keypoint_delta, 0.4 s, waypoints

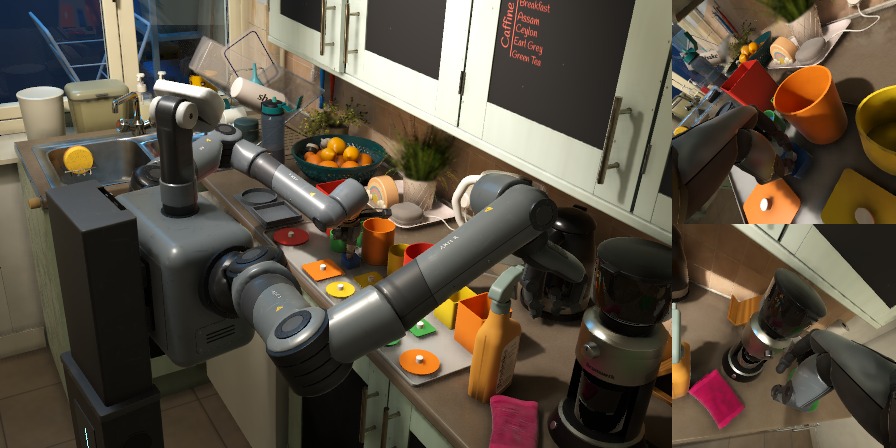R 352 611 938, 0 100 0, 100 0 4, 8, tips 17 29 123, 25 63 125, 6 44 75, -13 41 66. L 66 871 1574, 1 100 0, 7 0 -100, 1, tips 15 -34 123, 24 -58 125, 6 -45 64, -14 -43 57. Base. Camera 1826, 2 45 89, 100 -4 0

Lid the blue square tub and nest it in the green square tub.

R500500500504499500495499500t500500500i500500500m500501500r500500499 L498475506498500504500500495t502494499i499506498m500500499r500500499 B500500500
